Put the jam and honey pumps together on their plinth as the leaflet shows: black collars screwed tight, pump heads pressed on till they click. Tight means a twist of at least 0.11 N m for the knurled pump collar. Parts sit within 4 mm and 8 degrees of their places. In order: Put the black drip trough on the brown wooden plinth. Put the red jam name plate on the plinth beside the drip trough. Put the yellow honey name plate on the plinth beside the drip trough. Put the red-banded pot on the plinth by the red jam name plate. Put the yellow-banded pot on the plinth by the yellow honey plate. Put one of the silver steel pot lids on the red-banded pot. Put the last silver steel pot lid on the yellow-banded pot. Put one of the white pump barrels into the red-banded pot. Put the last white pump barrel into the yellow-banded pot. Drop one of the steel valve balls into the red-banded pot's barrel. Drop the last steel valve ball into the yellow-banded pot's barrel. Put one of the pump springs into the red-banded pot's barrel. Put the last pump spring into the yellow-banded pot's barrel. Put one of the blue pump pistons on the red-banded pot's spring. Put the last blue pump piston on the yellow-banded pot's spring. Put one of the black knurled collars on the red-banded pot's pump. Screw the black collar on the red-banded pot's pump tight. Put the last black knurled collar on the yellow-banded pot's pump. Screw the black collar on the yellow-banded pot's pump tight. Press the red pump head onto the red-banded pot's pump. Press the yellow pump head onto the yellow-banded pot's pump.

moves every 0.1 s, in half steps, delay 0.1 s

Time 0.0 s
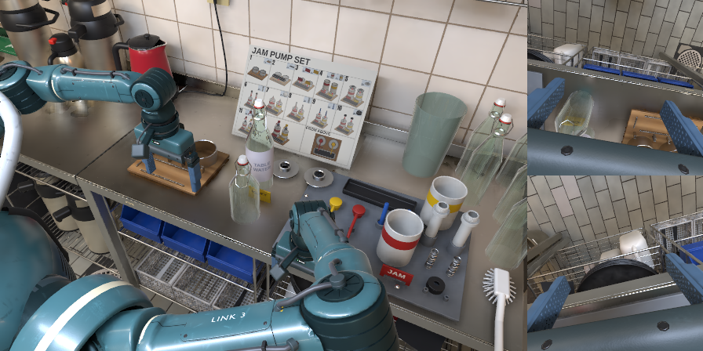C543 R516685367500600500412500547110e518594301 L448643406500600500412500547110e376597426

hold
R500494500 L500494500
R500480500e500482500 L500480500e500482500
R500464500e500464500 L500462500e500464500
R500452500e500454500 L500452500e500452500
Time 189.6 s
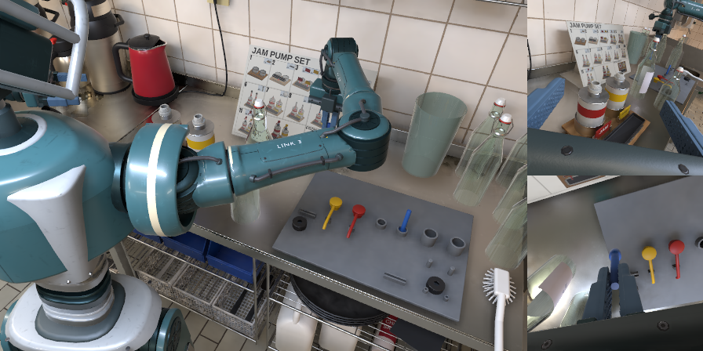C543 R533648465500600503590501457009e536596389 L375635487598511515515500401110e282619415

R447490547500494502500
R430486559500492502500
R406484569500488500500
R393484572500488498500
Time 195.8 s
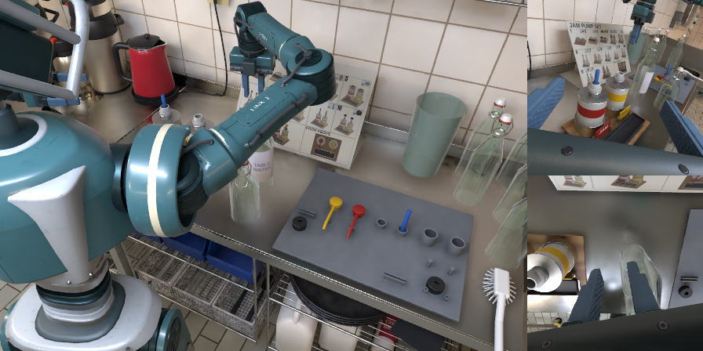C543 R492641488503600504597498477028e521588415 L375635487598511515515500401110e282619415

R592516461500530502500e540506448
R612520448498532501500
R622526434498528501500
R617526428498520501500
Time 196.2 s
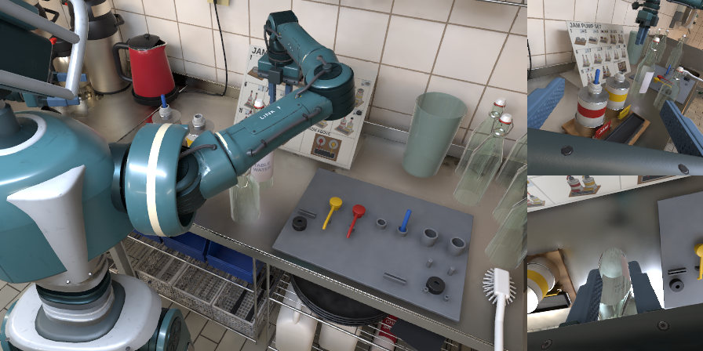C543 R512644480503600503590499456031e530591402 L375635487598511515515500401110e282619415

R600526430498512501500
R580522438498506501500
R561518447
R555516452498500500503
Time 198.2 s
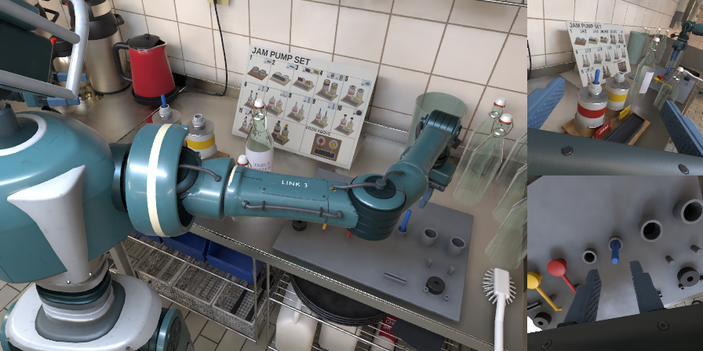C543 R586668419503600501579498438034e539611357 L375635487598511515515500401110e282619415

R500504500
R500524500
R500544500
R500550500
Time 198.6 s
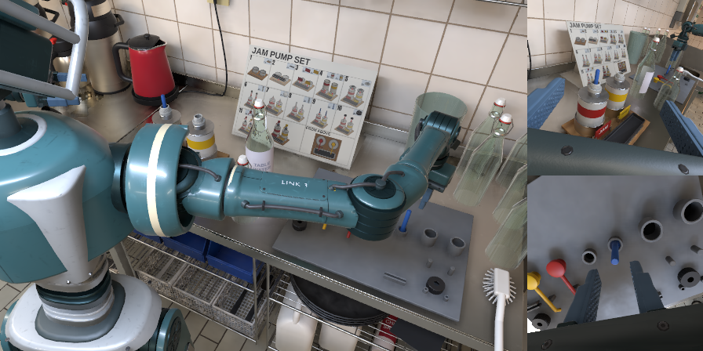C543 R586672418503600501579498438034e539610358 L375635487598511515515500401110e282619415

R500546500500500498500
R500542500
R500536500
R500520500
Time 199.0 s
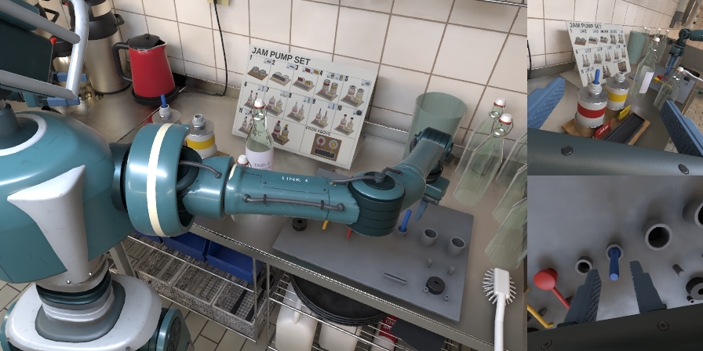C543 R586682419503600501579498439034e539610359 L375635487598511515515500401110e282619415

hold
R500500500
R500500500500500500465
hold
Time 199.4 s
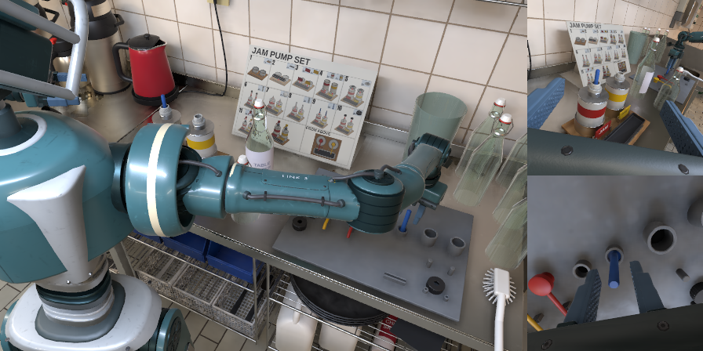C543 R586683418503600501579498439033e539610359 L375635487598511515515500401110e282619415

hold
hold
hold
hold
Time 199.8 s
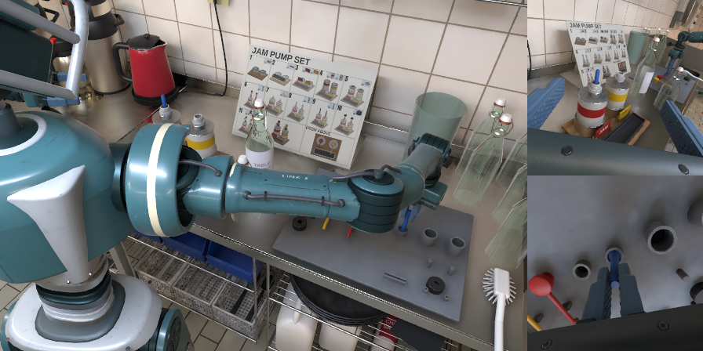C543 R586683419503600501579498439009e539610360 L375635487598511515515500401110e282619415

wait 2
R500468500
R497436503
R481414518500496502500
R459408539500490502500
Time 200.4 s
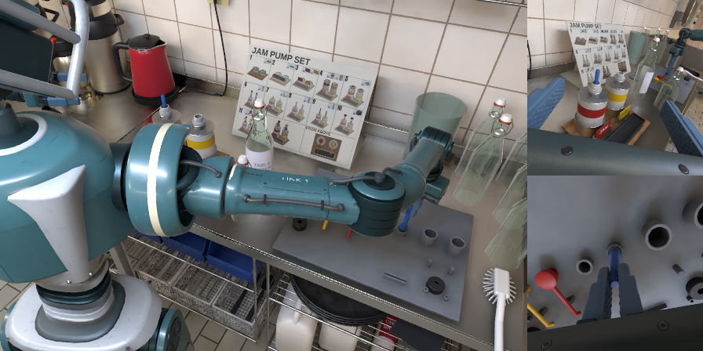C543 R585675419503600501579498439009e539610357 L375635487598511515515500401110e282619415

R434420566500482502500
R415440586498478501500
R404454595498478501500
R399460596500482502500
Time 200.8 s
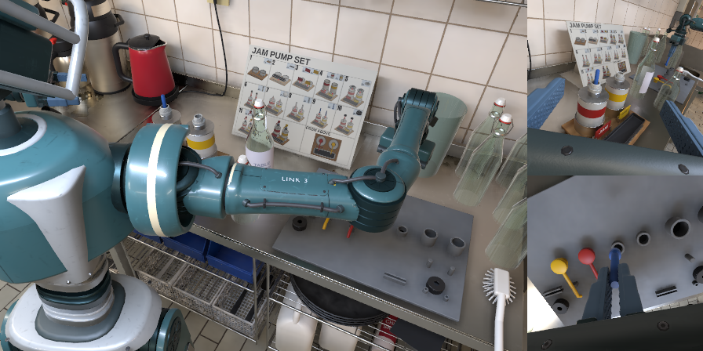C543 R571659433503600501586498449009e540607364 L375635487598511515515500401110e282619415

R398464594501486502500
R399466592501490502500
R407470584501494502500e492468566
R416476574501496502500
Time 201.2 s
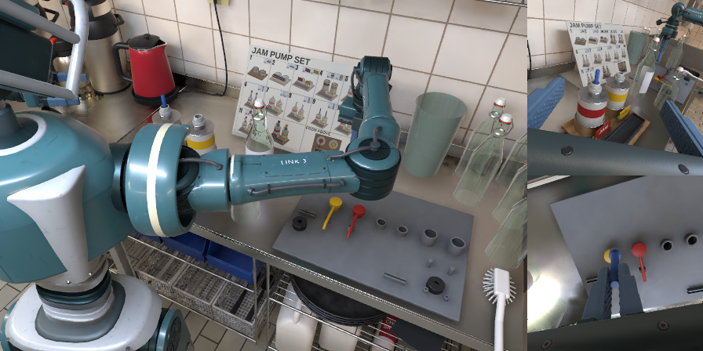C543 R549652453502600501591499458009e539601378 L375635487598511515515500401110e282619415

R434480558
R445486546500498502500
R434484556501496502500
R412480573502492500500
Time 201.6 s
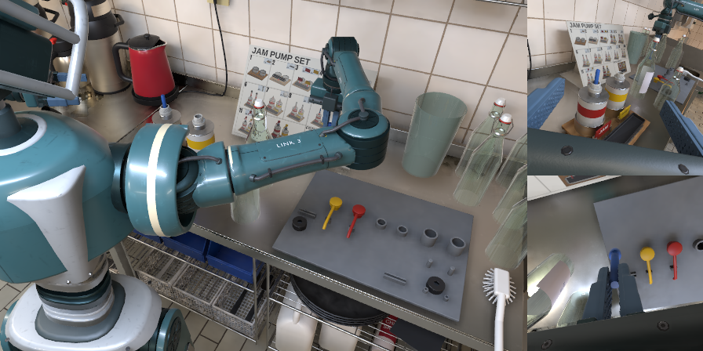C543 R535648464500600502591500459009e536597389 L375635487598511515515500401110e282619415

R395476581502488499500
R389476579502484499500
R403482564502480500500e460474570
R420486548502478500500
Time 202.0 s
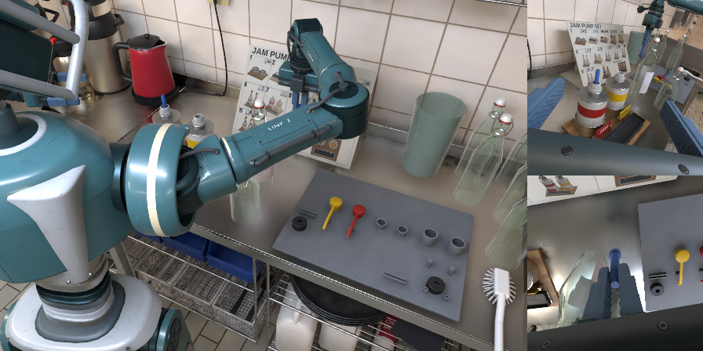C543 R512644480501600503595500468009e528592405 L375635487598511515515500401110e282619415

R434490533502480499500
R435492527502480499500
R413490528500478498500
R384486529500476498500
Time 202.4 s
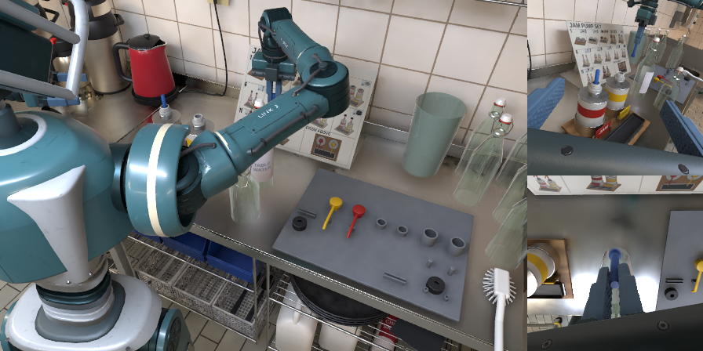C543 R498642487501600504599500483009e522589414 L375635487598511515515500401110e282619415

R377488523500480500500
R389490513500488500500
R414492507498492500500
R427494502e462484528
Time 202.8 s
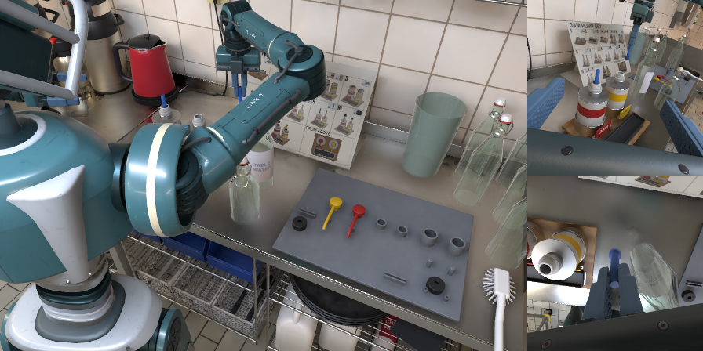C543 R473639491501600504600499496009e512587424 L375635487598511515515500401110e282619415

R415496503498496501500
R396498505500494502500
R400506504500494500500
R423512503
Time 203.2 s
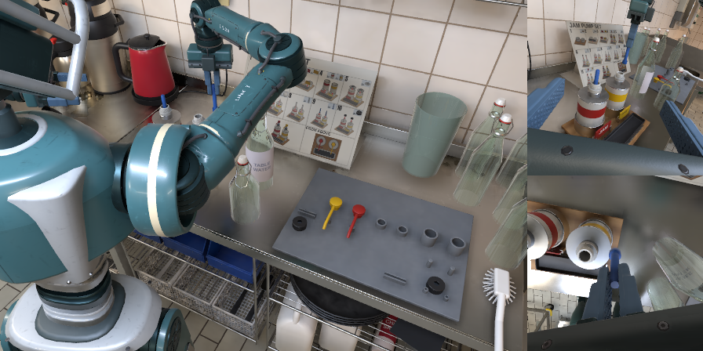C543 R454639491501600503600499500009e501585431 L375635487598511515515500401110e282619415

R458510502
R485504500500500502500
hold
hold
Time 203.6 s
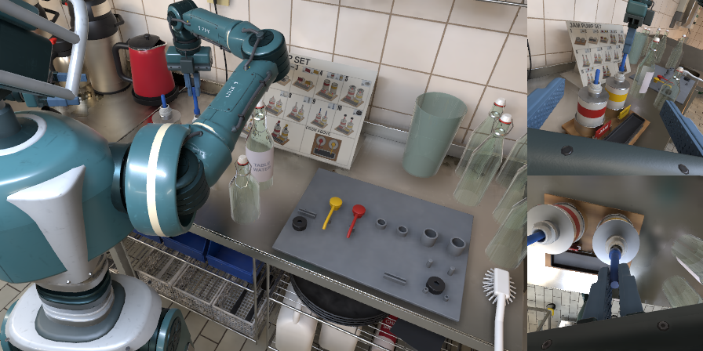C543 R446641491501600503600499500009e498585433 L375635487598511515515500401110e282619415

R502510499500500498500
R504518499
R504522499500500498500
R502522500
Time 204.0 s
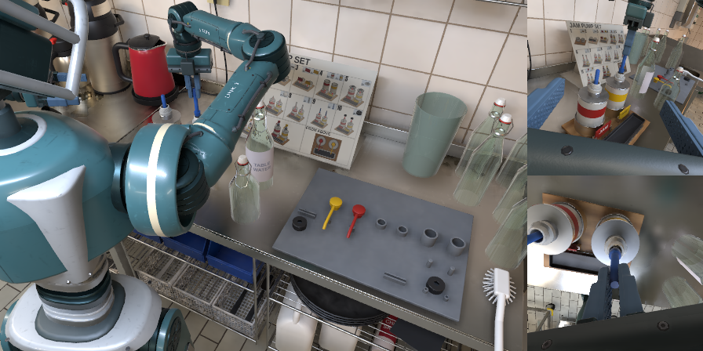C543 R447643491501600503600499500009e498586433 L375635487598511515515500401110e282619415

R500538500
R502554500
R502554499
R500540498
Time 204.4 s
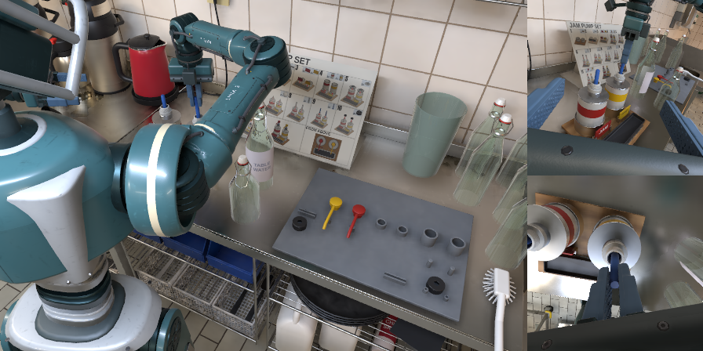C543 R447652491501600503600499500009e499590434 L375635487598511515515500401110e282619415

R500522500
hold
hold
hold
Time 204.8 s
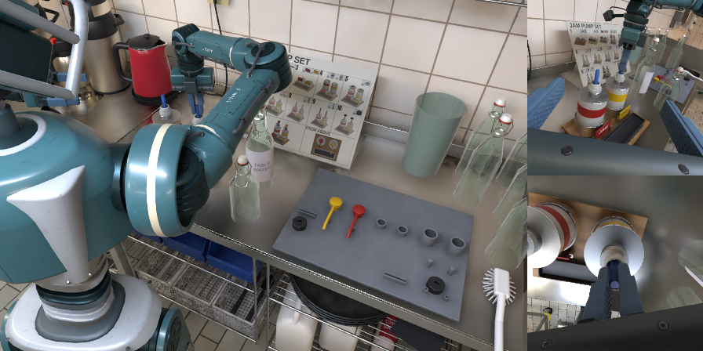C543 R447655491501600503600499500009e499592435 L375635487598511515515500401110e282619415

R502504500500500500516
hold
hold
hold
hold
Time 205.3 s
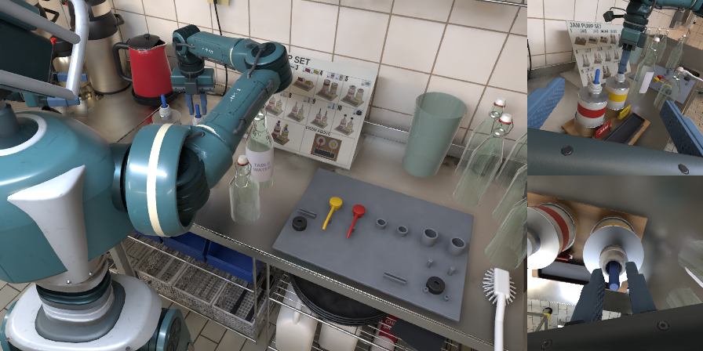C543 R447656491501600503600499500025e499592434 L375635487598511515515500401110e282619415

hold
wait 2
R498470500
R500438498500498498500
R517412484505480495500
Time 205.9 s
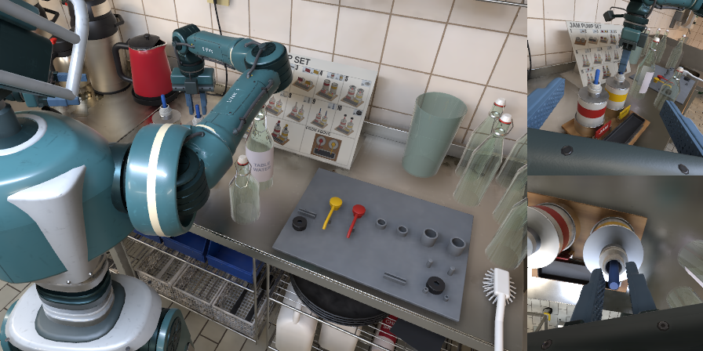C543 R447652491501600503600499500025e499589434 L375635487598511515515500401110e282619415

R536406464511458490505e541450459
R554422433513434491500e570456435
R562446410510420492506
R557470405506422493500
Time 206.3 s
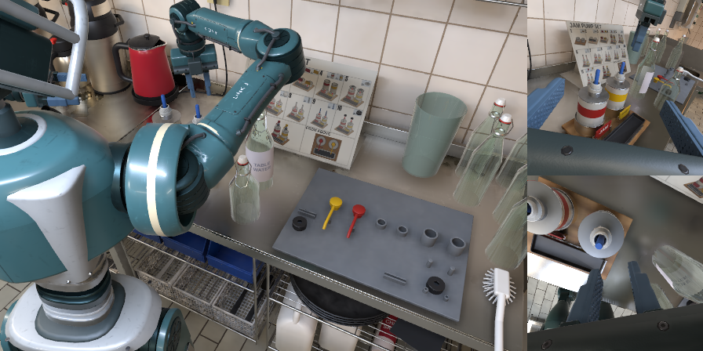C543 R456635481505599512593491534034e512581421 L375635487598510515515500401110e282619415

R547484413501432496503
R535494428499448498500
R532498440496458499506
R545502427496452499500
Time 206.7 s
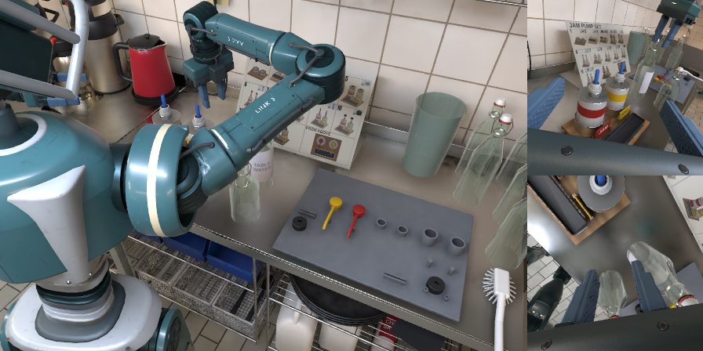C543 R465631464503599516569487571042e525584408 L375635487598510515515500401110e282619415

R562506408498442500506
R578514402500444502500
R583520409499454504500
R568520435497468503500
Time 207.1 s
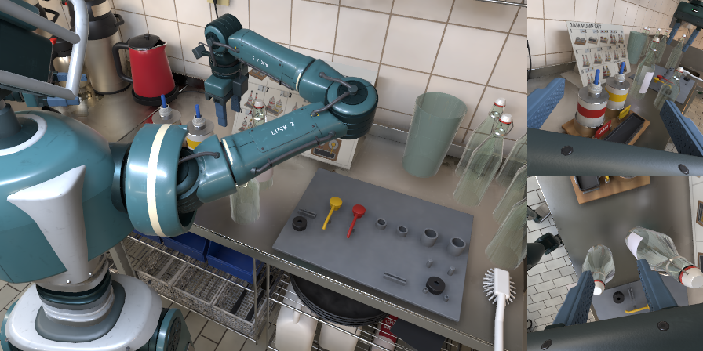C543 R479633446498599515537487592050e537595385 L375635487598511515515500401110e282619415

R550520455497480503505
R553528462497482503500
R565540456497476503500
R577564449496462501500
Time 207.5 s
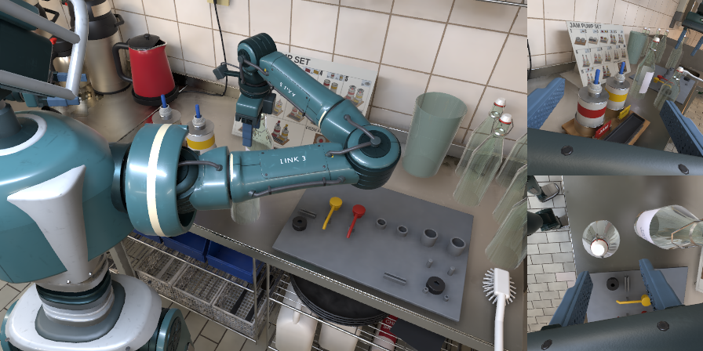C543 R492638436493599512521489597055e540604368 L375635487598510515515500401110e282619415

R579584450494450499503
R566592459493446496500e489536435
R550588471496448493500
R535574484498456491500
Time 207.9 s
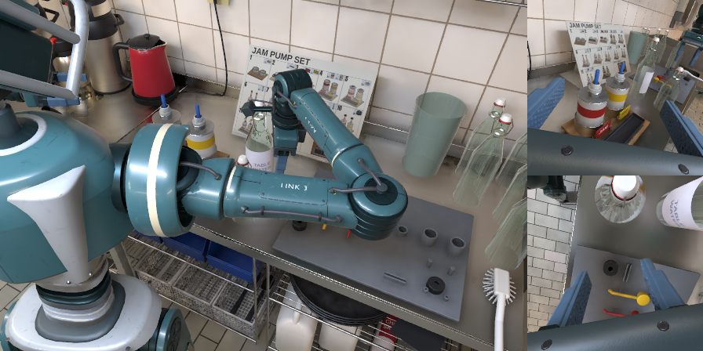C543 R507655427492600505487494599058e538611353 L375635487598511515515500401110e282619415

R528566486498462491500
R532576487498458491500
R539592485499450489500
R538588489500456490500
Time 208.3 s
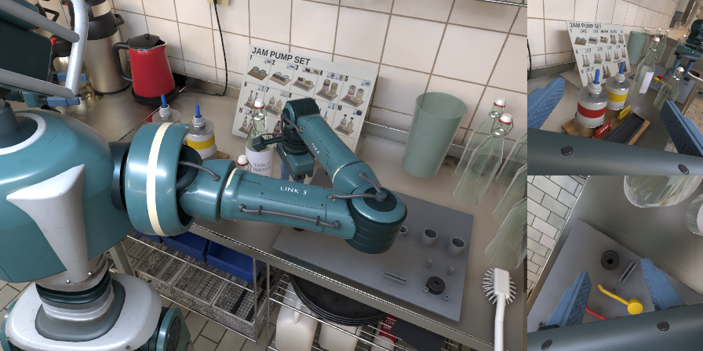C543 R512668425497600502460497592058e538611351 L375635487598511515515500401110e282619415

R529568493501470494500
R516538496501484496500
hold
R500500500
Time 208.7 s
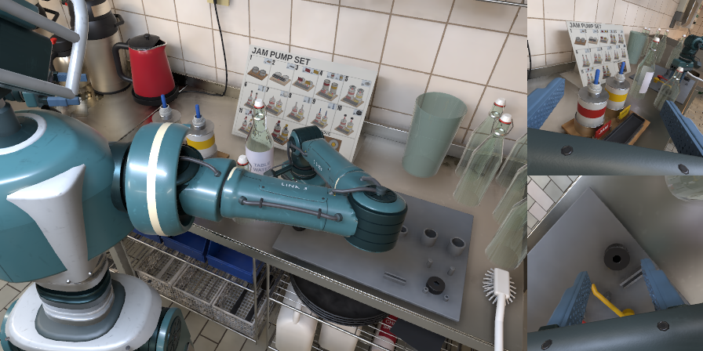C543 R518683423501600501439500579058e538610351 L375635487598511515515500401110e282619415

hold
R500504500e500510500
R501522502500502500500e500510506
R503544503e503506513
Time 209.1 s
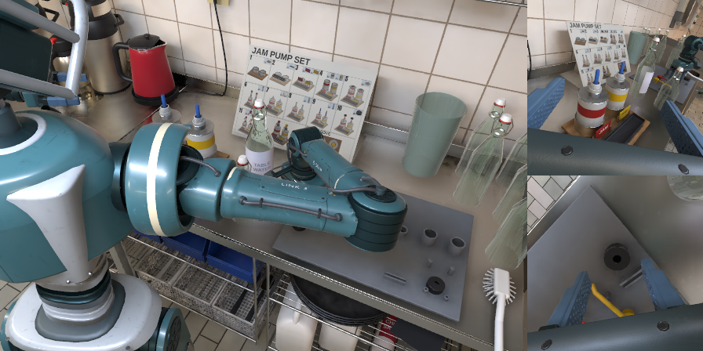C543 R518684423502600501439500579058e538612351 L375635487598511515515500401110e282620415

R505550505
R503548503500500498500
R504542501
R502534500
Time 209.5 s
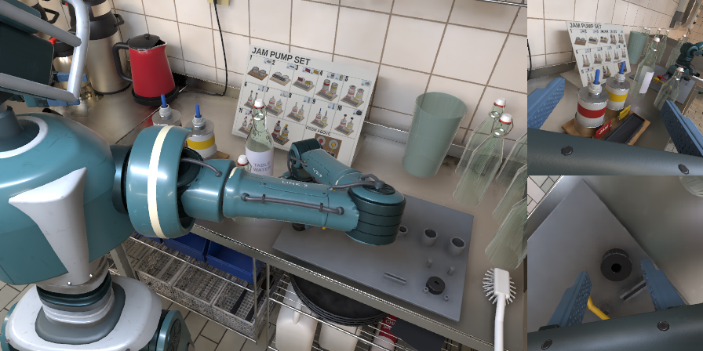C543 R519694424502600501440500580058e539611356 L375635487598511515515500401110e282620415

R502520499
R500508500
R500502500
R500500500500500500460
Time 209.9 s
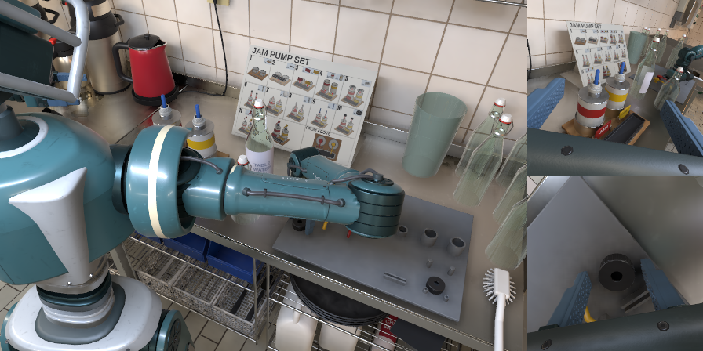C543 R519698424502600502440500580058e539611357 L375635487598511515515500401110e282620415

R500500500500500500460
R500500500500500500460
R500500500500500500460
R500500500500500500463
